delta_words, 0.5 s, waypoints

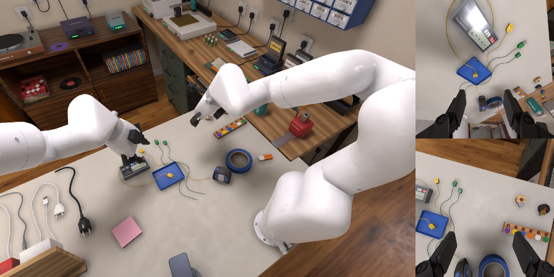R -21 613 612, -33 90 29, 66 0 75, 89. L -235 635 463, 32 93 17, 11 -22 97, 63. Camera 1583, 0 78 63, 100 0 0

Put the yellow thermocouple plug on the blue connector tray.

R right 0 L left 5 up 6 tipaway 1 open 26
